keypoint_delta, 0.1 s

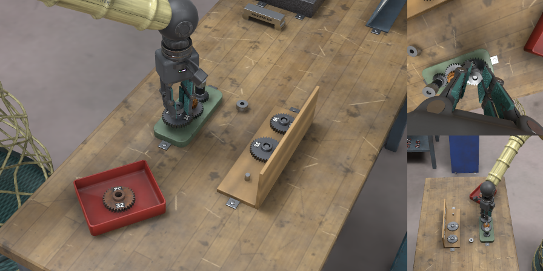R -36 958 1023, 0 100 0, -91 0 -42, 25. Base. Camera 1042, 2 72 69, 100 -2 0

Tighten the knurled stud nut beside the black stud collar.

R499499501480500485521500514 B500500500
